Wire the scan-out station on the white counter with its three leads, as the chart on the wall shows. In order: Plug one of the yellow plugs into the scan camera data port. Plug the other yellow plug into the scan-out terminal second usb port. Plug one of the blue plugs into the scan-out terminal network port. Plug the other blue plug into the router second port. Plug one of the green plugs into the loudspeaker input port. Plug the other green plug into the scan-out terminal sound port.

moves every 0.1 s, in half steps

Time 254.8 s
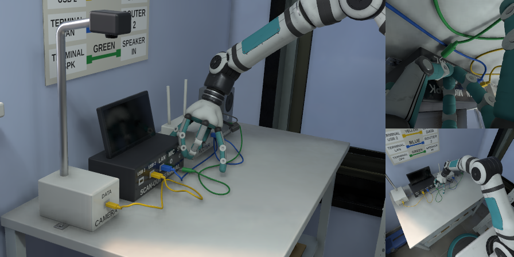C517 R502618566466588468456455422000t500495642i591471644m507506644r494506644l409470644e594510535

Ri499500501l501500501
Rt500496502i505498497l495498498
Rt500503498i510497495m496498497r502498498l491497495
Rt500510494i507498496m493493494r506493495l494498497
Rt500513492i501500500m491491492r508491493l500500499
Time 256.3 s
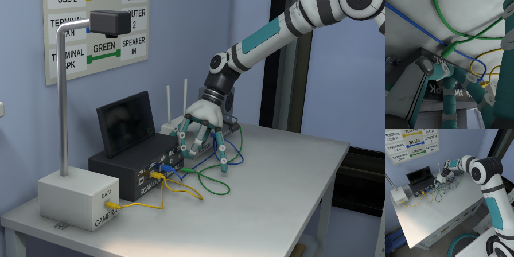C517 R502618566466588468456455422000t500496642i594469643m507506644r494506644l406470643e594510535

Rt500495503i493502504m500503502r499503502l507502503
Rt500495503i498501501l501500501
Ri504499497l495498498
Rt500503498i508498495m496498497r502499498l492497496
Rt500510494m493493494r506494495l495498497
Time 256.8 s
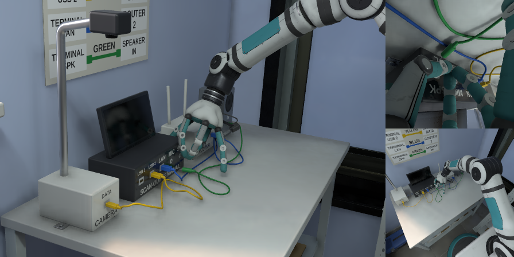C517 R502618566466588468456455422002t500493644i595469642m507507645r494508644l404469642e594510535

Rt500513492i501500500m491491492r508491493l501500500
Ri496501502r507492494l504502502
R505498499t500506496i494502503m493494495r506494495l504502502
R513494494t500502498i502499499m496497497r503498497l497499498
R525490489t500494502i514495491m500503501r499503501l488496493
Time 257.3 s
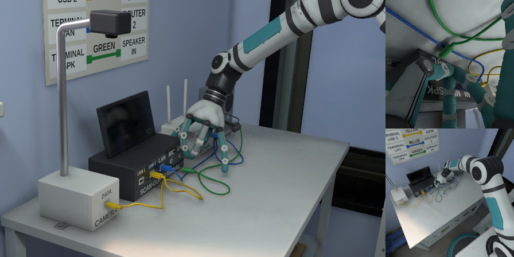C517 R504618565466588468456455422000t500495642i595469642m507506644r494507644l405469642e595509534

R542484481t500490504i515495489m503506503r497507503l483494489
R555480475501502498500t500490504i512496491m504507503r496508503l486495489
R557480471502502492500t500491503i509497492m504508502r496508502
R554484469505504484500i505498496m503505501
R538492472510508476500i503499497m501503500r498502500
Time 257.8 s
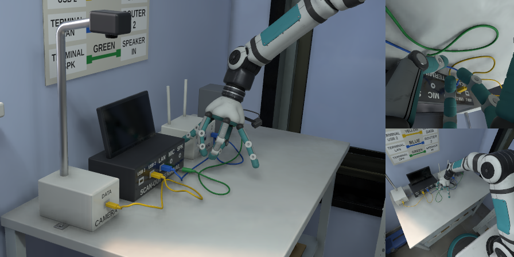C517 R516614558470591471452459422020t500483647i611464630m511515647r490516647l392465634e602497528

R522500476516510470500l493498494
R512506477522514467500r500499500
R508510479527516467500t500503500m499498500l496499496
R504518481525514473500t500505500i501500500m497496500r502496500
R501528487523510481500t500505500m497496500r503496500
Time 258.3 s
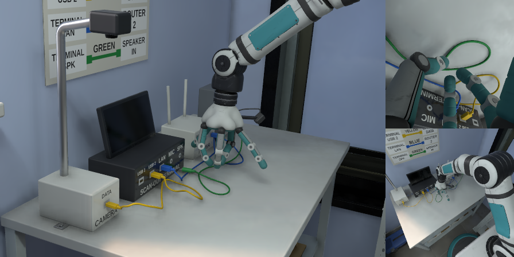C517 R520618553496600494434493425017t500485647i613463628m510514647r490514647l391464632e598496520

R499536495516506489500t500506500m497495500r503496500
R498538499508504495500t500506500m496495500r503495500
R502532501t500506500m496495500r503495500l496499496
R502520501t500506499m496495499r503495499
R503510499m495494501r504495499
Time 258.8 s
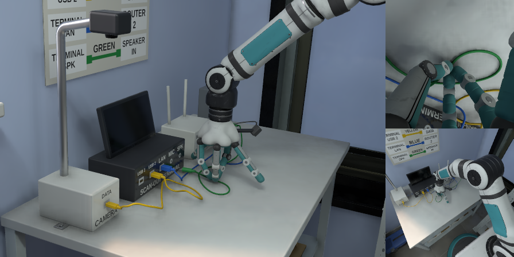C517 R520626553500600500432500427002t500494647i613463629m506507648r493508647l391465633e593500519

R503504499r505494501
Rt500503500m495495500r506495502
Rt500506500m494493497r507493499
hold
Rt500507497
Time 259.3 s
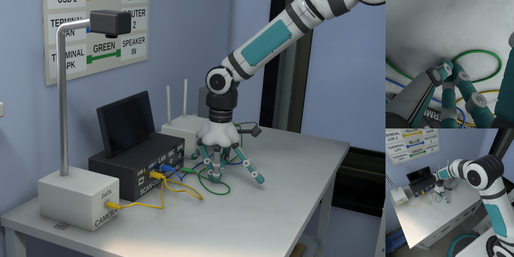C517 R520627552500600500432500427000t500494650i613463629m507505651r494505651l391465633e593501519

Rt500512492i498501502m490490493r509490494l498499498
R502502501t500518487i495502505m486484489r513485490l501500501
R504504500t500521485i493502506m484482487r515482487l504501503
R511506497i493502506l505502504
R522506490i494502505l505502504
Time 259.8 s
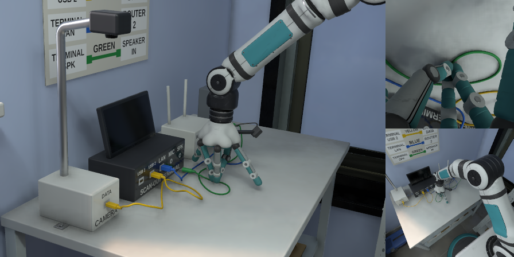C517 R520627552499600500432500427000t500495648i607465635m506503650r494503650l395466636e593500519

R535508484i494502505l506502504
R543508479l506502504
R548506475i496501503
R549506473l505501503
R547506472l504501502
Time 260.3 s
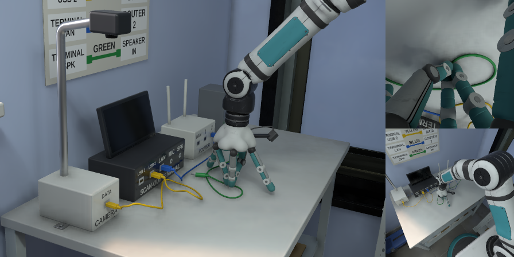C517 R530627546499600501432500427000t500495648i600467640m505503650r493503650l403468642e598495516

R546506469l504501502
R543506472l503501501
R534506478l503501502
R525506485l503501502
R517506491l503501502
